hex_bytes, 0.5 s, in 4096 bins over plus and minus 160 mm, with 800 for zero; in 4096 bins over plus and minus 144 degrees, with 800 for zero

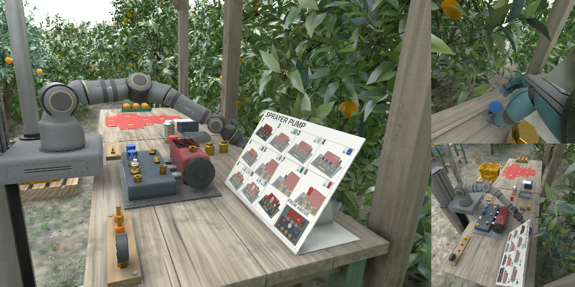R 180 346 1065, 44 82 38, 77 -13 -63, 48, tips 13 9 105, 20 69 105, 6 70 105. Base. Camera 412, 1 27 96, 100 -3 0

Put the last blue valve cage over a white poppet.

7EF82A81B804801801674800800800800800800800800800800800800
